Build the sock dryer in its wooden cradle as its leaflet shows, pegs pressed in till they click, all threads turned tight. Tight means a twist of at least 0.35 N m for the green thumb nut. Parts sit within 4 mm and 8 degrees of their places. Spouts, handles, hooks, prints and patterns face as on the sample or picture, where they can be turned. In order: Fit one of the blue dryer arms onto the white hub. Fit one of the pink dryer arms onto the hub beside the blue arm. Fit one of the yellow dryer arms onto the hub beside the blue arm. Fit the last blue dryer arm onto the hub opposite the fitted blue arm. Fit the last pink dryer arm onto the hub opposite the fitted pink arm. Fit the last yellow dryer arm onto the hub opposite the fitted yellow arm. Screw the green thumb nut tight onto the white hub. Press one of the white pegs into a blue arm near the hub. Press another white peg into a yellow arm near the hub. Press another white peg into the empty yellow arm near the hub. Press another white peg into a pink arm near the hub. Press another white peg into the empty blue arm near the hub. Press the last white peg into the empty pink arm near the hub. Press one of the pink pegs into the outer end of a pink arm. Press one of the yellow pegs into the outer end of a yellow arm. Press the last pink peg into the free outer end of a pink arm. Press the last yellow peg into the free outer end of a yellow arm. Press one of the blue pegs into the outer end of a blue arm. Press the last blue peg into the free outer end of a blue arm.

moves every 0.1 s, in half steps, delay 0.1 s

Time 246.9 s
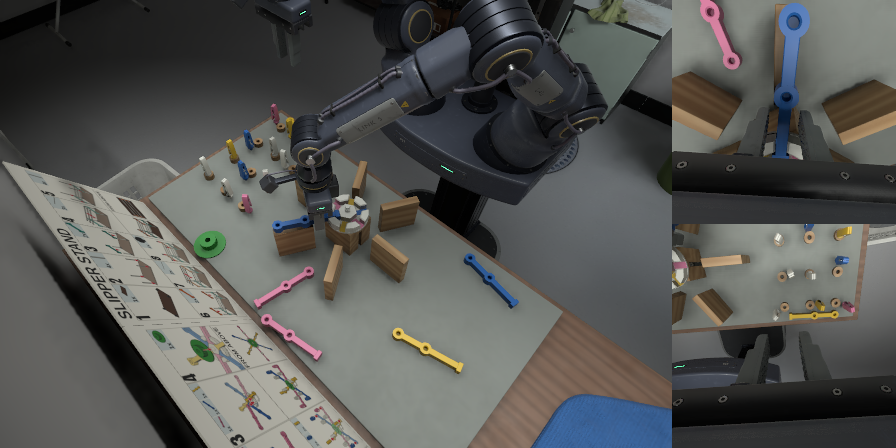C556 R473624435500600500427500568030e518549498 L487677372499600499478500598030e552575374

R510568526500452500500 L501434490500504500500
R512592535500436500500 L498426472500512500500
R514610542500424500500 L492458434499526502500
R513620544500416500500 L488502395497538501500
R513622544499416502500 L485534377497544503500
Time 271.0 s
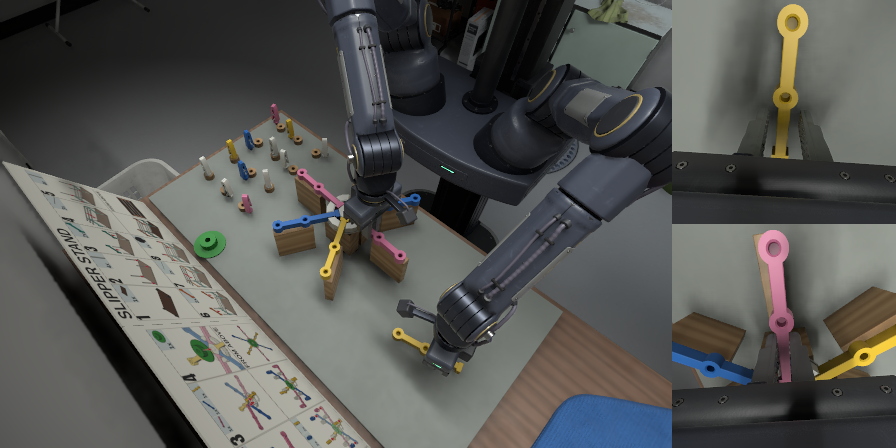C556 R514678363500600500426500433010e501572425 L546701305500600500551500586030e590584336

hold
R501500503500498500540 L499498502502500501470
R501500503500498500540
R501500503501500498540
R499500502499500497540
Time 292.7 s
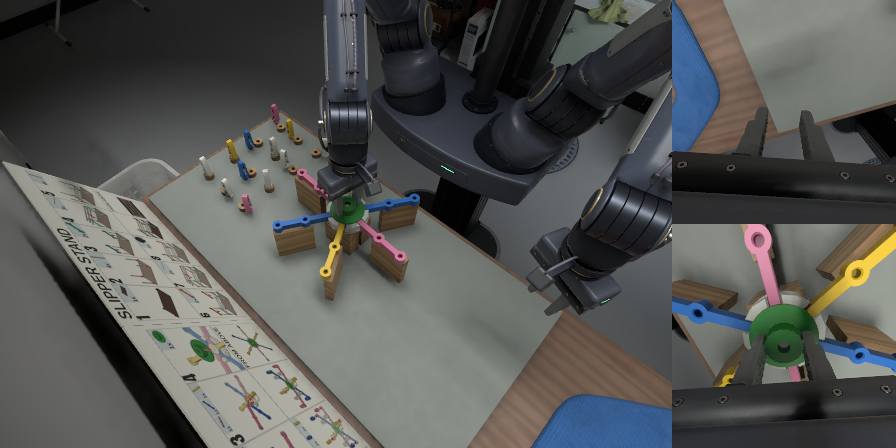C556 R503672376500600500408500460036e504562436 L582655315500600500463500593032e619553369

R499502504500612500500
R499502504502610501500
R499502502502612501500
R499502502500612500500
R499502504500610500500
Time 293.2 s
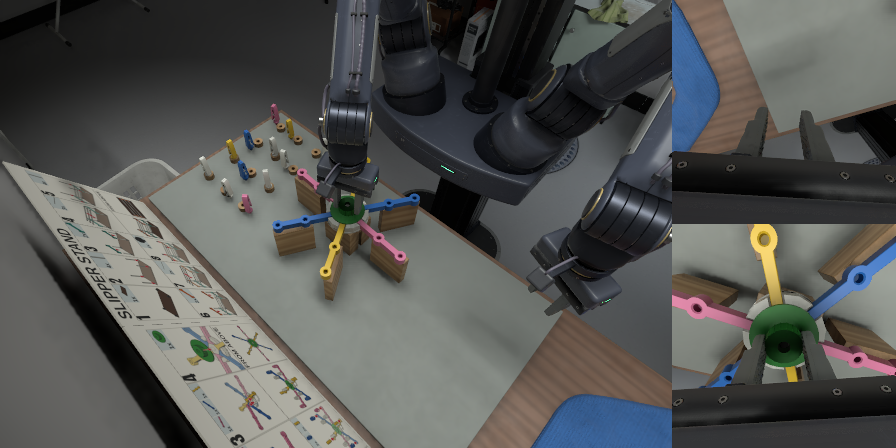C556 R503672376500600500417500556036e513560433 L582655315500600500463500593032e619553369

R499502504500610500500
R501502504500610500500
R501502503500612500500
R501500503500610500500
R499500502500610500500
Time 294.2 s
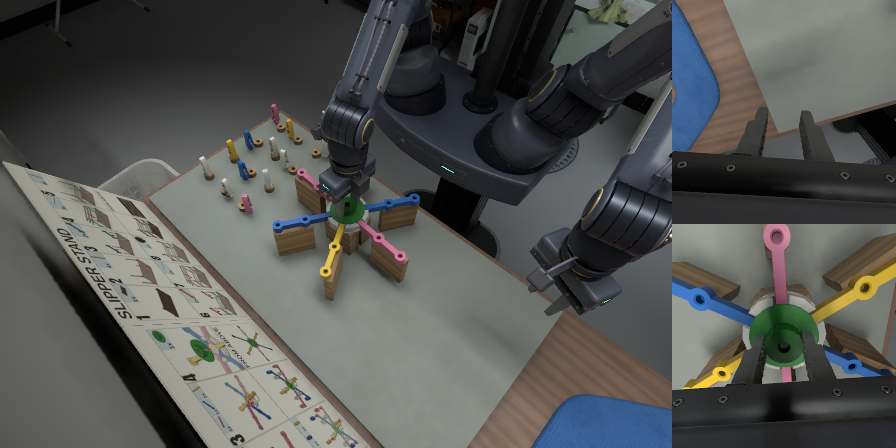C556 R503672376500600500584500555036e536562425 L582655315500600500463500593032e619553369

R499500504500610500500e552520477
R499500504500610500500
R501500503500602500500
R501500503500580500500
R501500503500552500500e530518485
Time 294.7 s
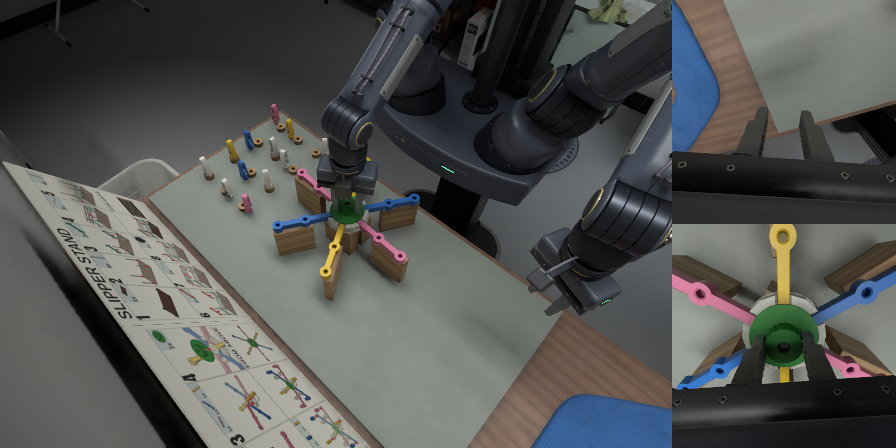C556 R503672376500600500593500463036e548567420 L582655315500600500463500593032e619553369

R499500502500526500500
hold
hold
R499500504500498500515
hold
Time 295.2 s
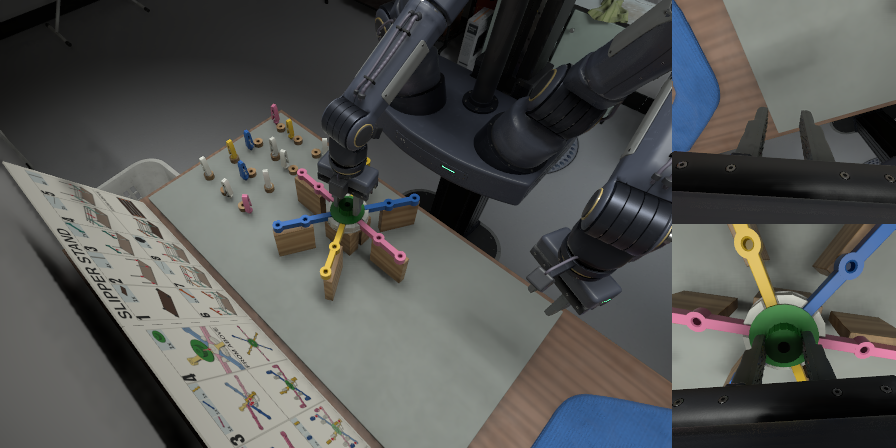C556 R503672376500600500585500448036e550568419 L582655315500600500463500593032e619553369

hold
hold
hold
hold
hold
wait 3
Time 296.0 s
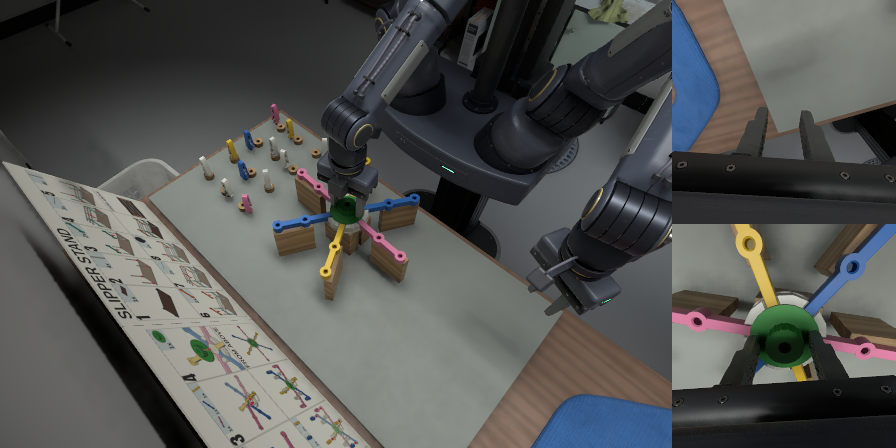C556 R503673376500600500586500448051e550568419 L582655315500600500463500593032e619553369

R501498503500496500500
R501498503500474500500
R501498503498444499500
R499498502498412499500
R499498502500390500500
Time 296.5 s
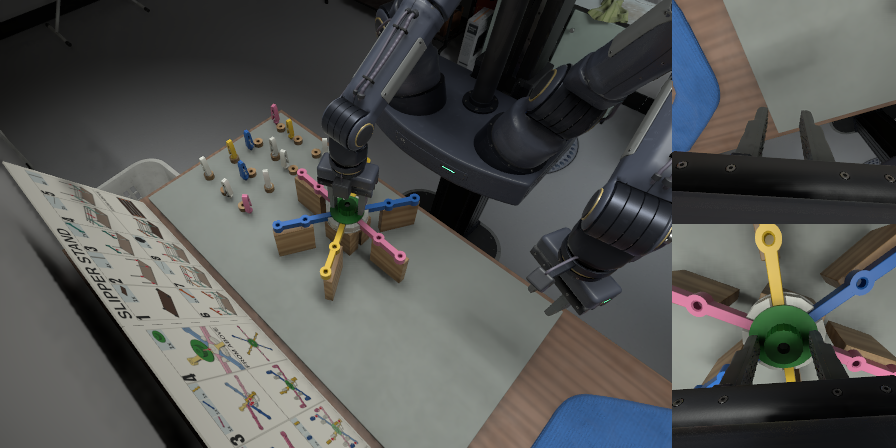C556 R503673376500600500598500483051e545565421 L582655315500600500463500593032e619553369

R499498502500380500500
R501498503500376500500
R501500503500378500500
R499500502500376500500
R499498502501376498500
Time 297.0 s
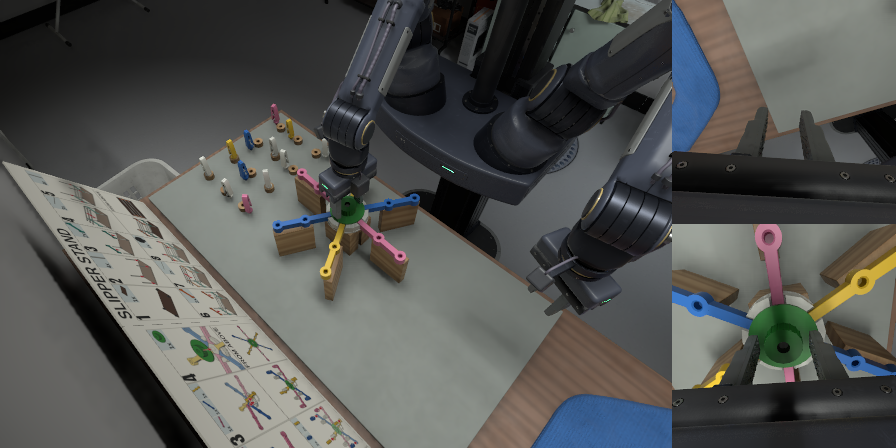C556 R503673376500600501560500580051e533561425 L582655315500600500463500593032e619553369

R499498502499378497500
R501498504498378499500
R501498504500376500500
R501498503500380500500
R499500502500376500500
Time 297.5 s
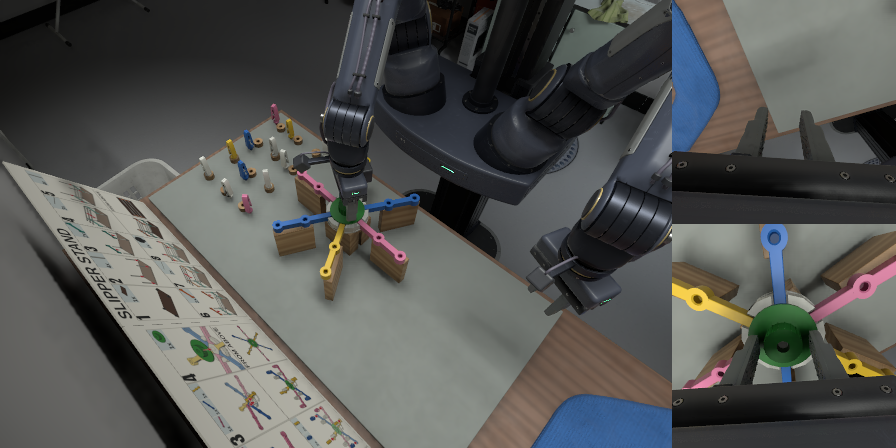C556 R503672376500600500456500590051e520560430 L582655315500600500463500593032e619553369

R499500502500376500500
R499498502500378500500
R501498503501376498500
R501498504501376498500
R499498502500378500500
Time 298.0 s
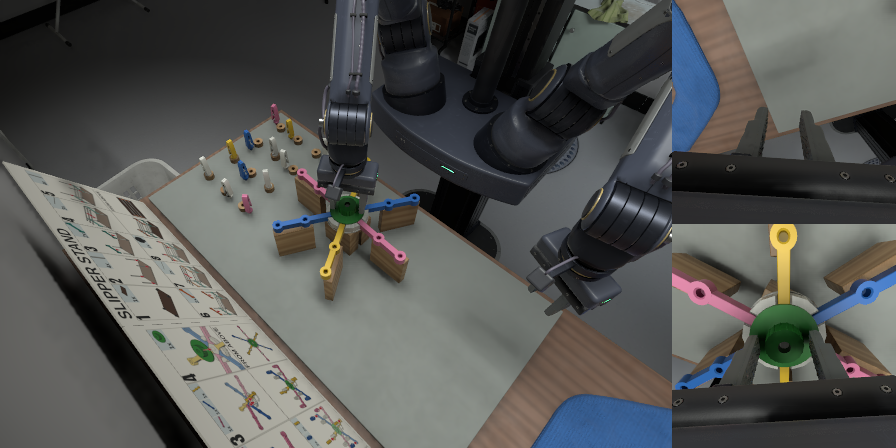C556 R503672376500600500400500499051e507561434 L582655315500600500463500593032e619553369

R499500502498378499500
R501500503498374499500
R501498504500376500500
R501498503500376500500
R499500502500378500500
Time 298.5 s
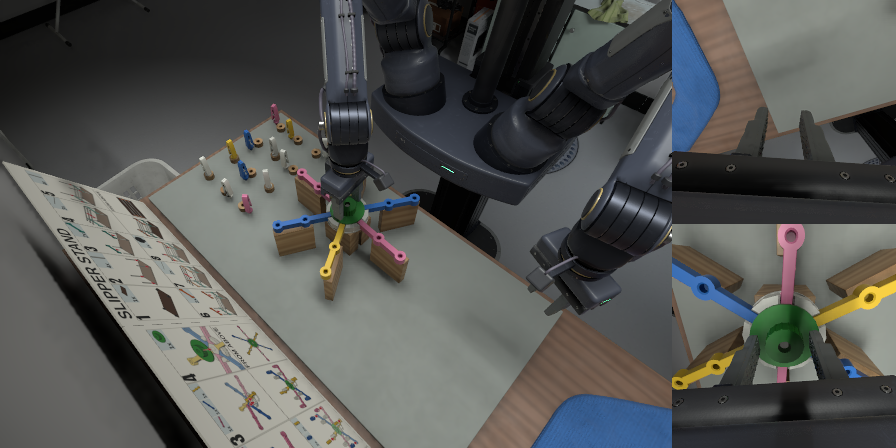C556 R503672376500600500457500410051e497565437 L582655315500600500463500593032e619553369

R499500502500378500500
R501498503500378500500
R501498503500376500500
R501500503498376499500
R499500502498380499500
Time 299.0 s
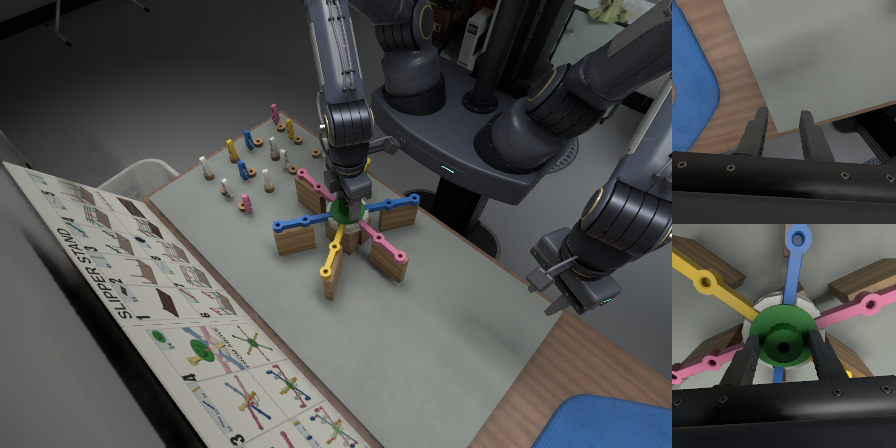C556 R503672376500600500562500421051e488570440 L582655315500600500463500593032e619553369

R499500502500382500500
R499498502500398500500
R501498503500424500500
R501498503500458500500
R501500503
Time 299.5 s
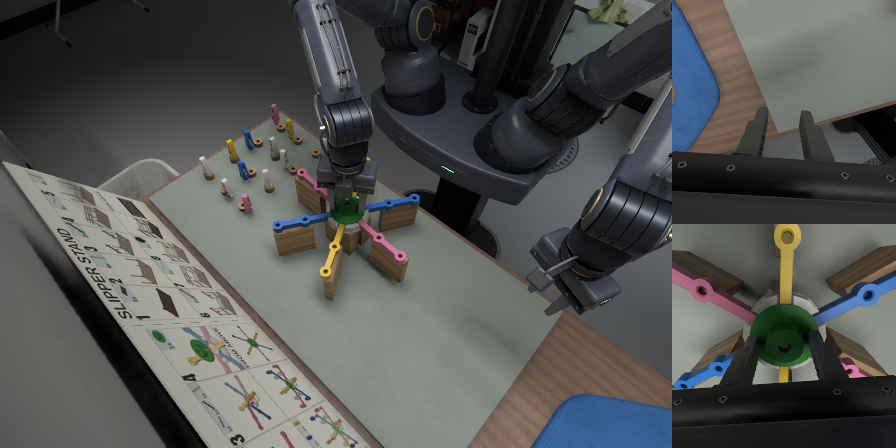C556 R503672376500600500599500487051e482575441 L582655315500600500463500593032e619553369

R499500502500498500500
hold
R501498503500500500477
hold
hold
hold
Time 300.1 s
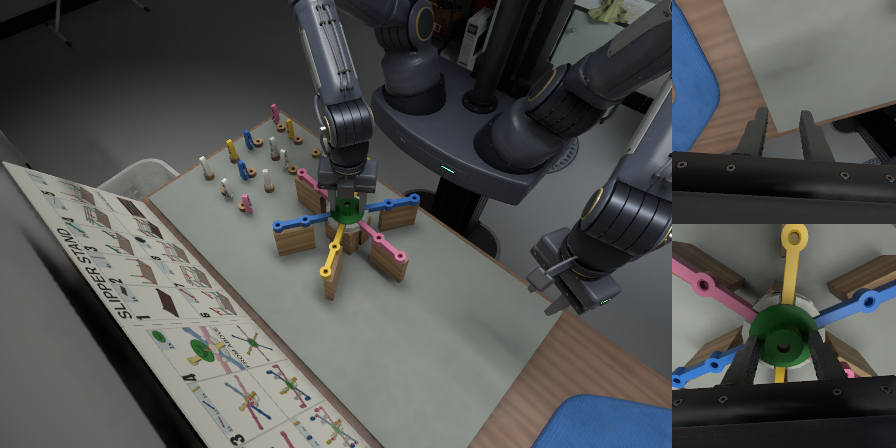C556 R503672376500600500599500489036e482575441 L582655315500600500463500593032e619553369

hold
hold
R499500502500504500500
R499500502500516500500
R499502502500536500500
R499502502500570500500
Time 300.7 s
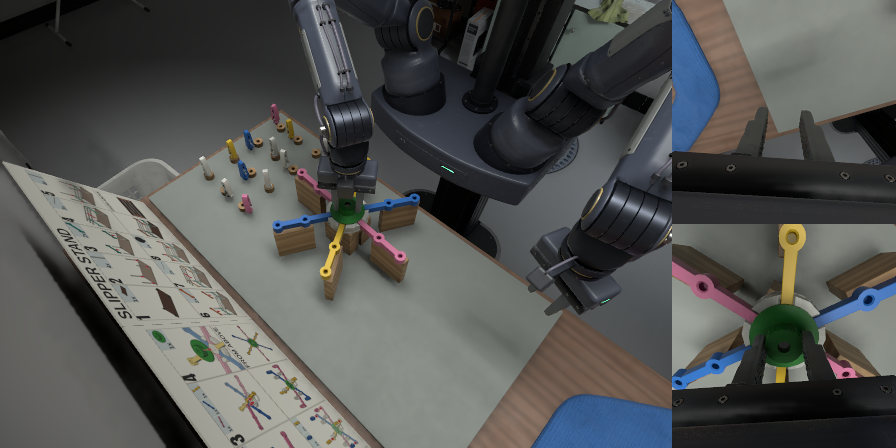C556 R503672376500600500598500481035e483575441 L582655315500600500463500593032e619553369

R499502502500600500500
R501502503500612500500
R501502503499614502500
R501502503499616502500
R499502502500616500500
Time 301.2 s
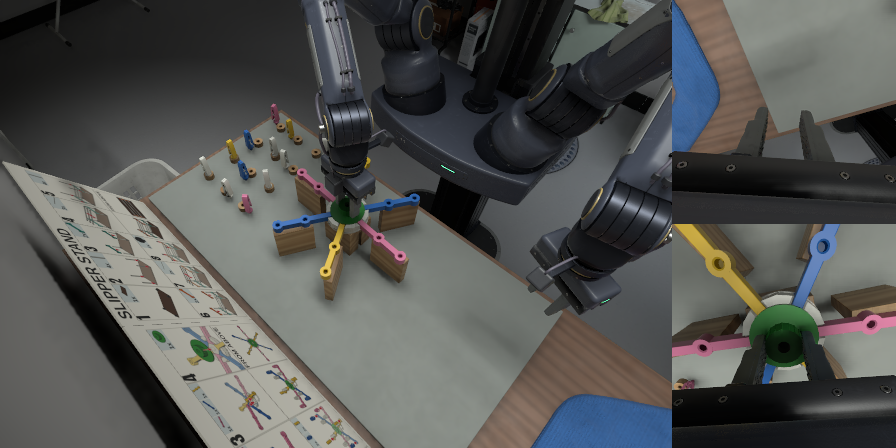C556 R503672376500600500547500411035e490569439 L582655315500600500463500593032e619553369

R499502502500618500500e540478488
R499502504500616500500
R499502504500618500500
R499502502500616500500
R499502502500620500500
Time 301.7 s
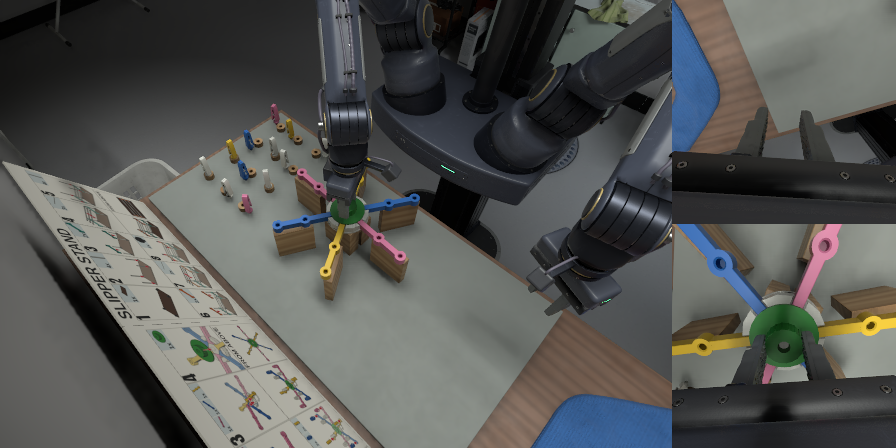C556 R503673376500600500446500416035e499564437 L582655315500600500463500593032e619553369

R501502503500616500500
R501502503502616501500
R501502504502614501500
R499502504500612500500
R499500504500602500500
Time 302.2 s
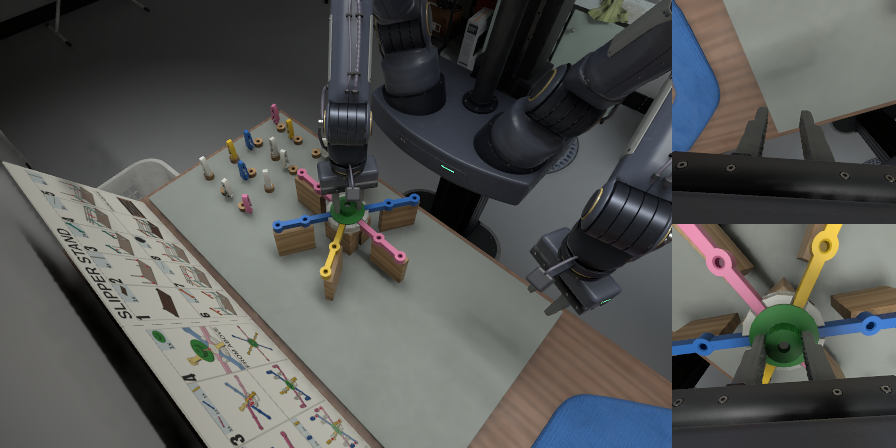C556 R503673376500600500400500503035e509561434 L582655315500600500463500593032e619553369

R499500502502592501500
R501500503500584500500
R501500503500570500500
R501500503500564500500
R501500503500560500500
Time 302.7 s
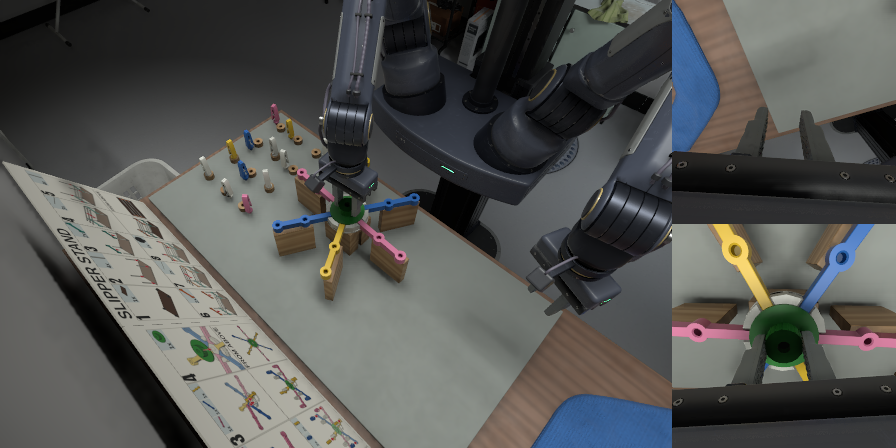C556 R503673376500600500429500571035e517560431 L582655315500600500463500593032e619553369

R501500503500558500500
R499500502500558500500
R499500502500556500500
R501498503500490500500
hold
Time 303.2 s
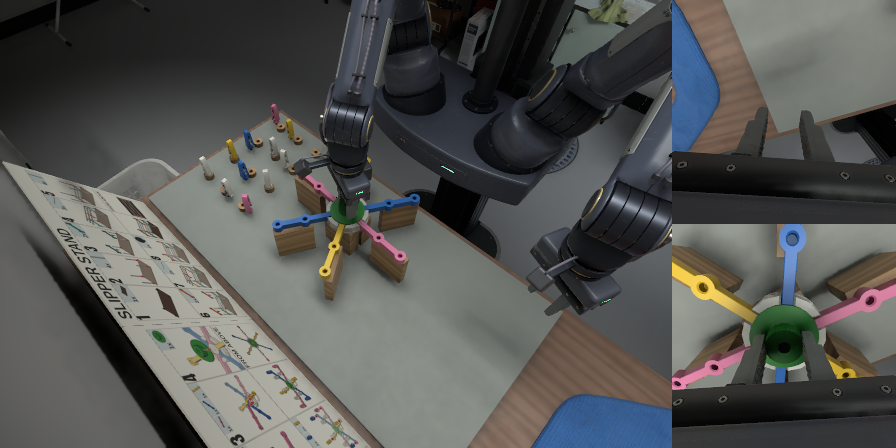C556 R503673376500600500468500595035e520560430 L582655315500600500463500593032e619553369

hold
R501498504500494500504
hold
R501498504500496500500
R501498504500510500500
R501498504500520500500
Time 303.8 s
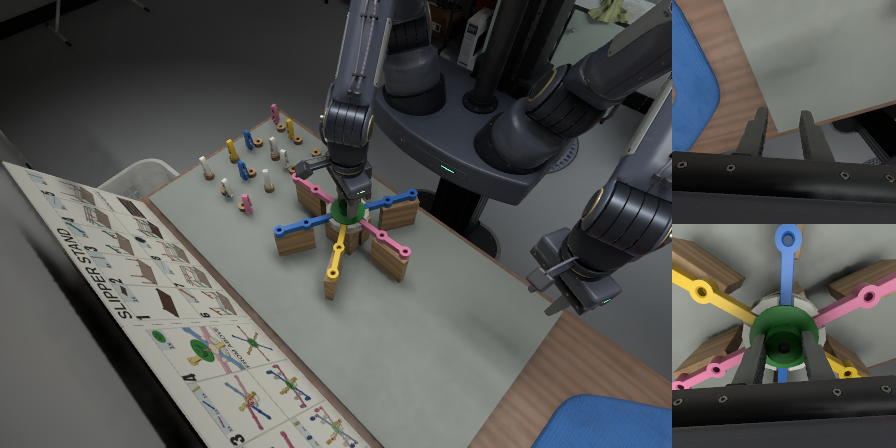C556 R503673376499600500460500592035e520560430 L582655315500600500463500593032e619553369

R501498503500516500500
hold
hold
R501498503500514500500
R501498503500524500500
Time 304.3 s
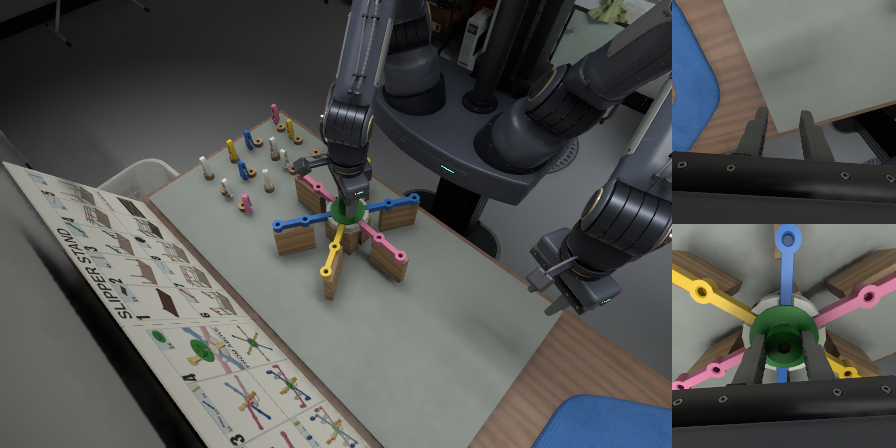C556 R503673376499600500467500594035e521560430 L582655315500600500463500593032e619553369

R501498503500522500500
hold
hold
R501498503498510499510
R501498503498510499509
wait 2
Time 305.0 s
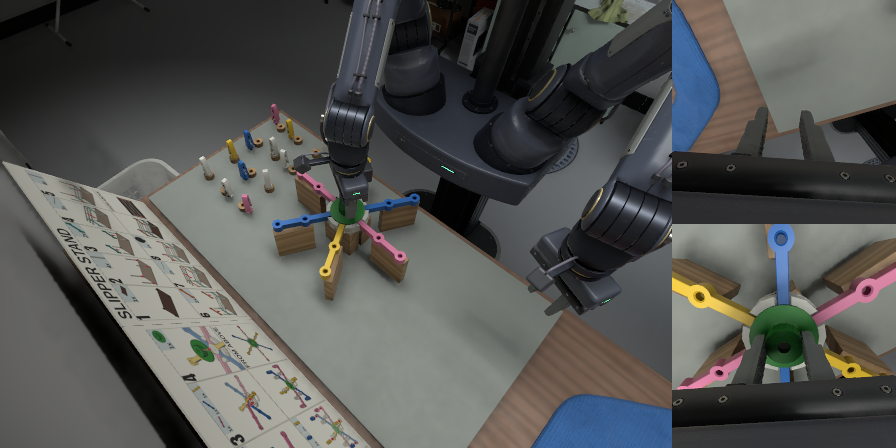C556 R503673376499600500473500596038e522559430 L582655315500600500463500593032e619553369

hold
hold
R499498504500502500500
R499482504500502500500
R492462506500504500500
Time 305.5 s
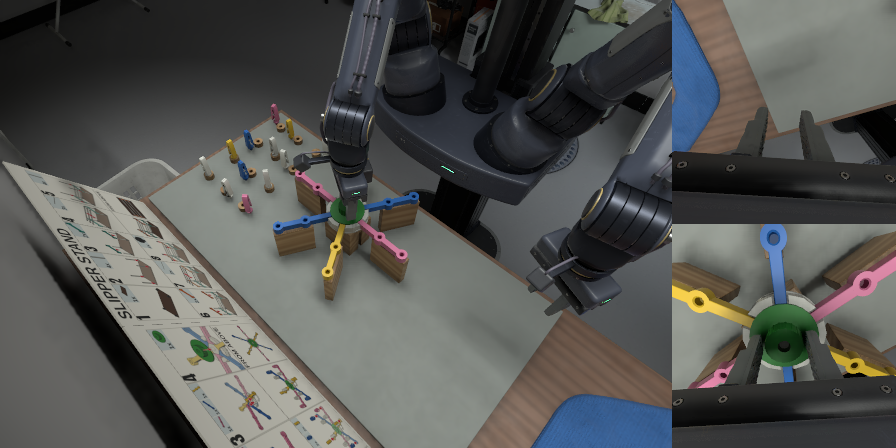C556 R503672376500600500477500597044e522559430 L582655315500600500463500593032e619553369

R472442514500512500500
R448438525500518500500
R416454538501526498500
R395480546501532498500
R387504550500534500500
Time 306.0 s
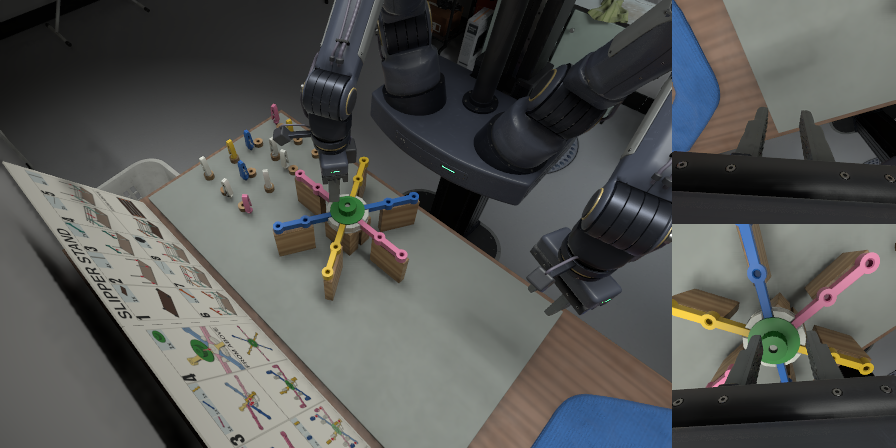C556 R490660381500600500492500600044e517555439 L582655315500600500463500593032e619553369

R384516553500536500500
R389522552500534500500
R384526553500534500500
R390528549500532500500
R387532552500534500500
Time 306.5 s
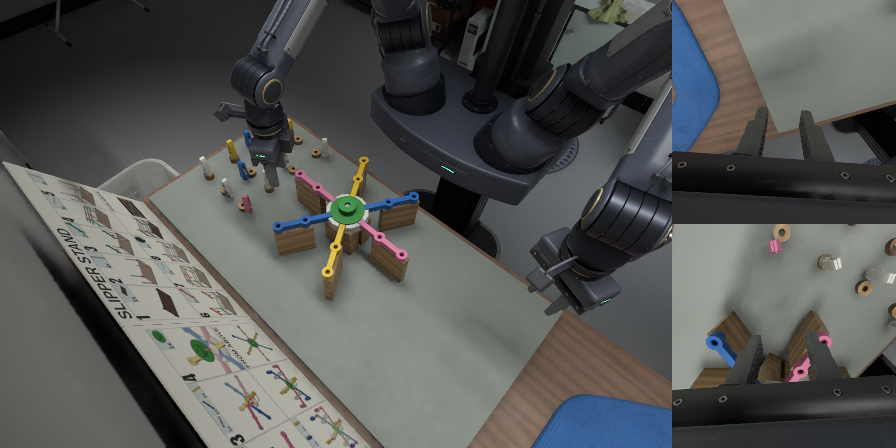C556 R459665394501600500523500597044e503561438 L582655315500600500463500593032e619553369

R390536549499534502500
R397540547499532502500
R409548542500528500500
R431550532500522500500
R458546520499516502500
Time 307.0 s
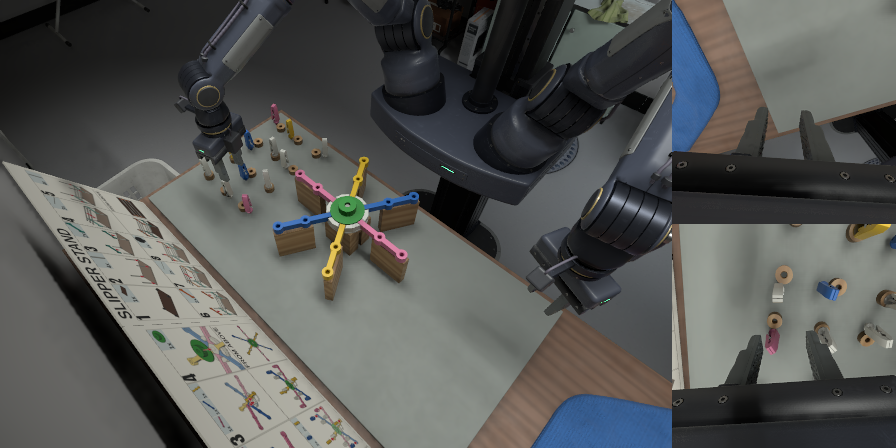C556 R433676405501600500549499587044e487573436 L582655315500600500463500593032e619553369

R480538510
R497522503
R502506501500500500500
hold
hold
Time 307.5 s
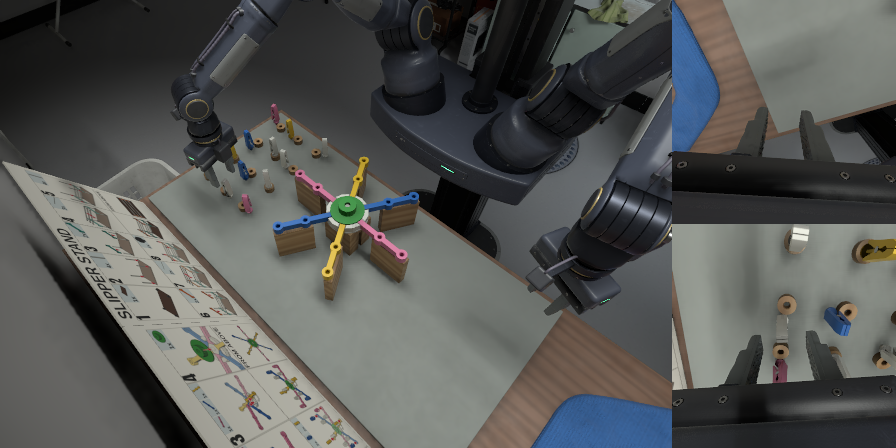C556 R429683407501600500554500584044e485577435 L582655315500600500463500593032e619553369

hold
hold
hold
R502498501
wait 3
R500520500499502502488
R498542499499504502500
R498554499
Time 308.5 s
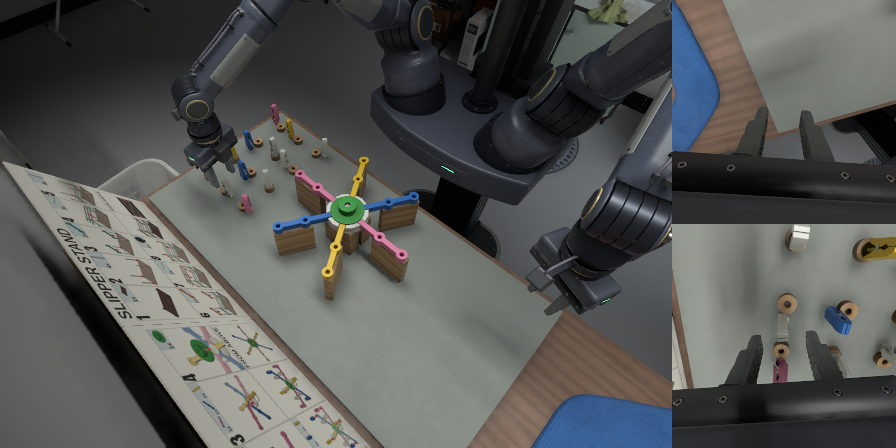C556 R429685407500600500554500584044e484579433 L582655315500600500463500593032e619553369

R499554502
R501542503
R501530503
R499514502
hold
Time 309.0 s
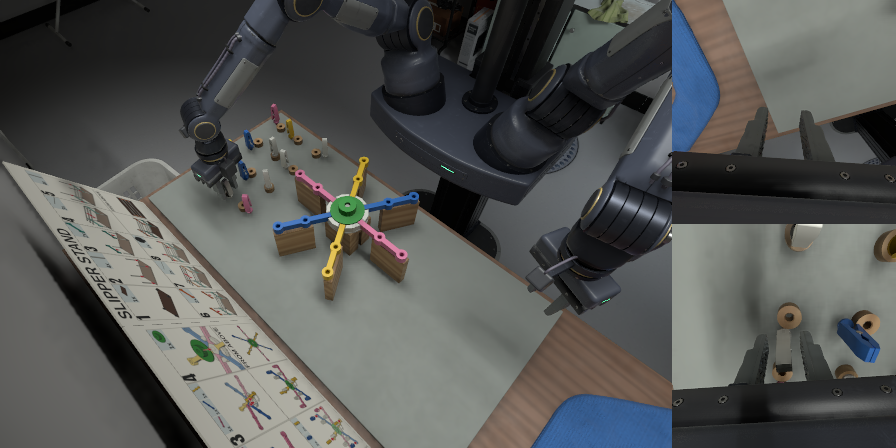C556 R428697407500600500555500583032e481585431 L582655315500600500463500593032e619553369

hold
R502498501
R502498501500500500468
hold
hold
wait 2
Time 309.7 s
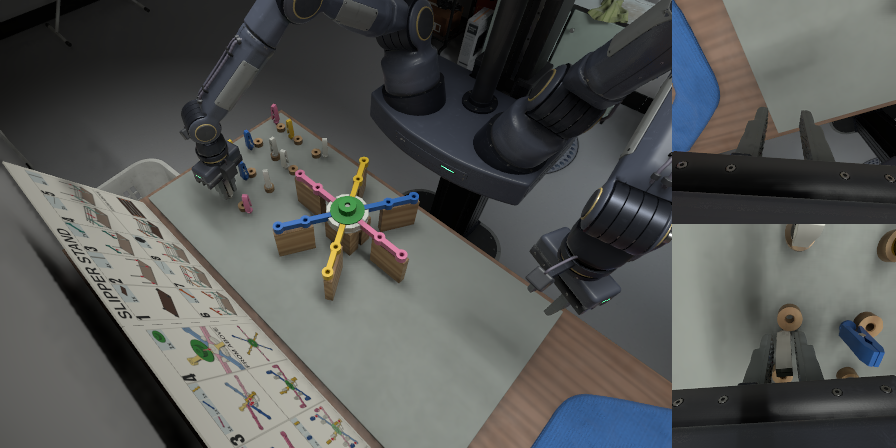C556 R428697406500600500555500583012e481585431 L582655315500600500463500593032e619553369

hold
R501496503
R501480503
R502460501500498500500
R510430495500490500500
R521408488500484500500
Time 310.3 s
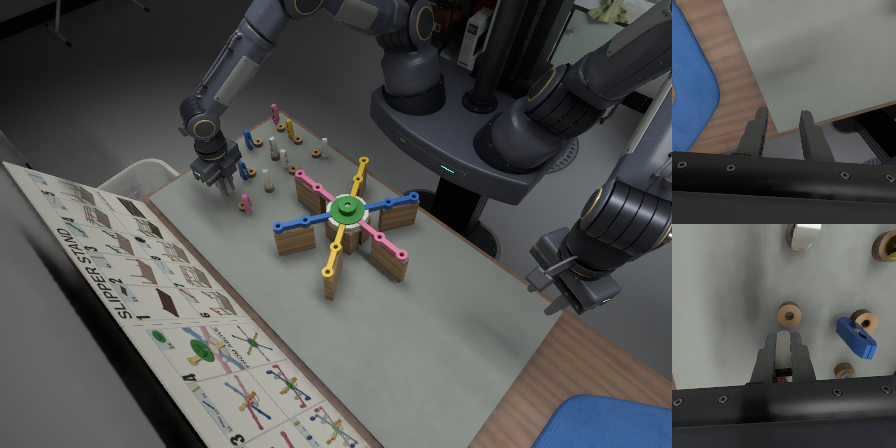C556 R429692406500600500554500584012e483580433 L582655315500600500463500593032e619553369

R543398472500476500500
R565406456500468500500
R582424442500462500500
R592442437500458500500
R599460433501456498500
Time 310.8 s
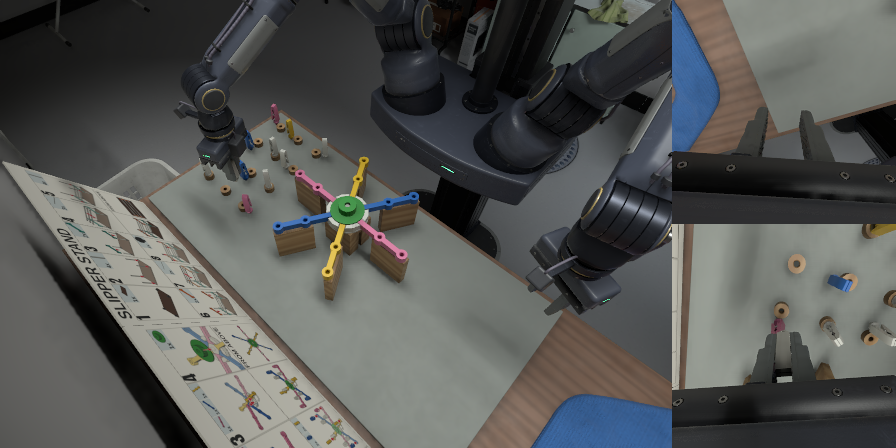C556 R444669396499600499530501595012e497566436 L582655315500600500463500593032e619553369

R601470429501456498500
R603478428500456500500
R602484430500456500500e548492476
R594494438500462500500
R579502445500468500500
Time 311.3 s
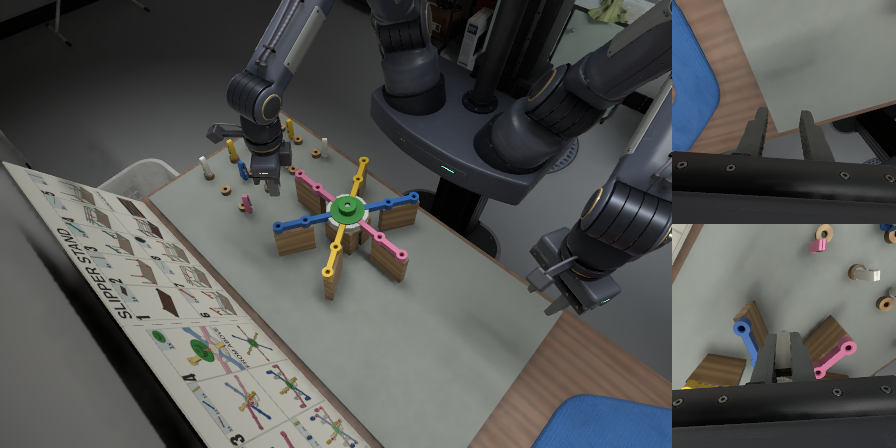C556 R470662377500600500490500600012e509562431 L582655315500600500463500593032e619553369

R552512462498476499500
R529518482499486497500
R512514495
R504506501500498500500
hold
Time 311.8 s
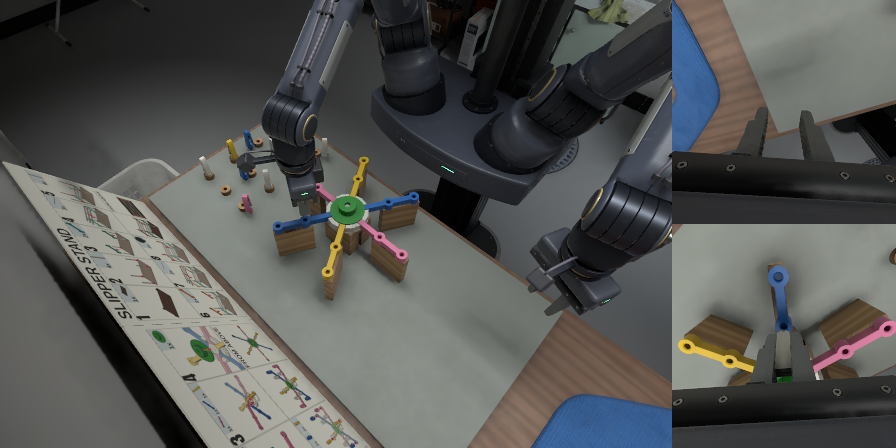C556 R480666370501600500475500597012e512564428 L582655315500600500463500593032e619553369

hold
hold
hold
R499498504
R497498503
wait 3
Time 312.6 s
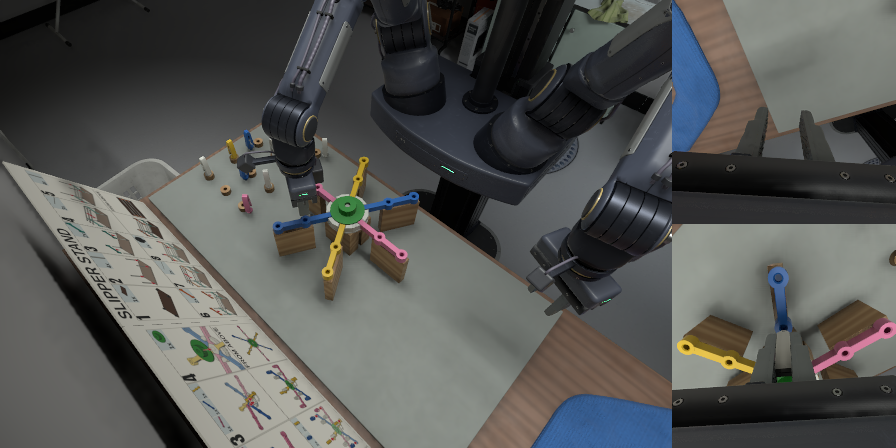C556 R480666370500600500475500597012e511564428 L582655315500600500463500593032e619553369

R501510503
R502522501
R502526501
R501522503
R501518504
R501518503
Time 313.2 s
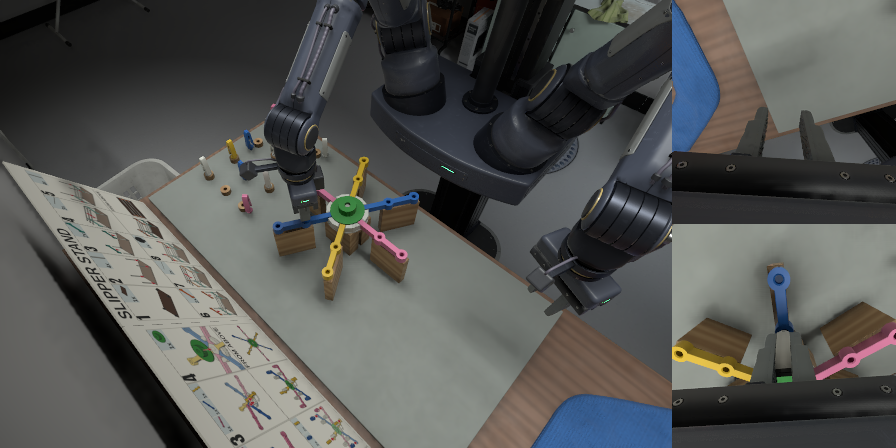C556 R480671370500600500475500597012e511566426 L582655315500600500463500593032e619553369

R499520502
R499522502
R499526502
R499524502
R499514502
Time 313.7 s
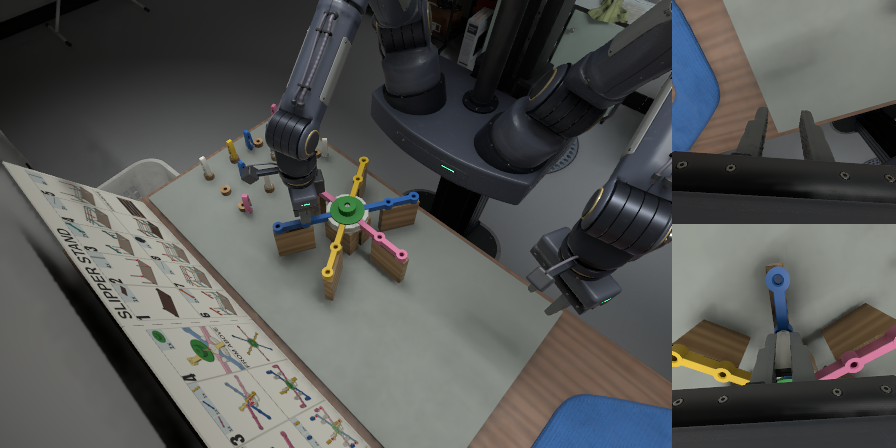C556 R480673370500600500475500597012e510567425 L582655315500600500463500593032e619553369

R499502502
R499500504
hold
hold
hold
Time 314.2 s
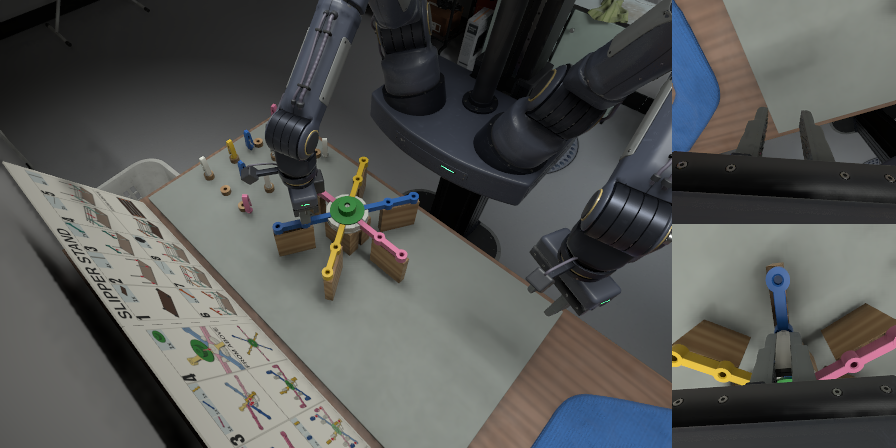C556 R480673370500600500475500597012e510567425 L582655315500600500463500593032e619553369

R499500502500500500520
hold
hold
hold
hold
hold
